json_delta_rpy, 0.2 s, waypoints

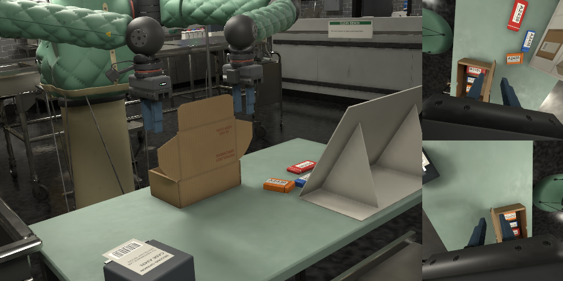R 906 -36 233, 0 -1 -100, -96 -27 1, 29. L 828 250 219, 0 0 -100, 96 27 0, 37. Base. Camera 1934 -336 504, -88 38 -28, 42 91 -6

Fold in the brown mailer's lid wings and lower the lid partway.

{"right": {"position": {"x": -9.9, "y": 26.5, "z": -30.0}, "rotation": {"roll": 0.5, "pitch": 0.4, "yaw": -0.8}}, "left": {"position": {"x": 0.0, "y": 0.0, "z": -30.0}, "rotation": {"roll": -0.2, "pitch": 0.4, "yaw": 0.5}, "grip": 0.25}}
